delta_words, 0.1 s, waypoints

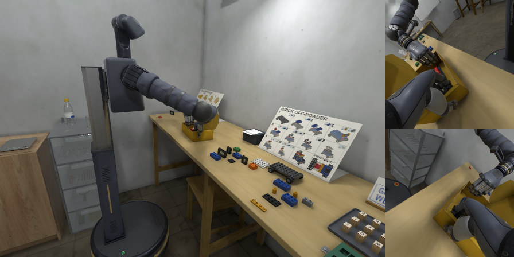R 49 436 1142, 0 100 1, -60 -1 80, 3, tips 16 37 123, 20 57 125, 4 53 125, -12 49 121, -28 53 110. L -36 420 1354, 0 100 0, -23 0 97, 26, tips 15 -26 124, 21 -67 126, 4 -67 125, -13 -68 121, -27 -70 109. Base. Camera 477, 1 32 95, 100 -3 0

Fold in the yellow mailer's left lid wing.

R down 5 tipaway 0 close 3t497529486i500485493m500493497r500498499l500500500 L down 10 tipaway 0 close 1t500500500i499499500m500500500l500500500 B500500500
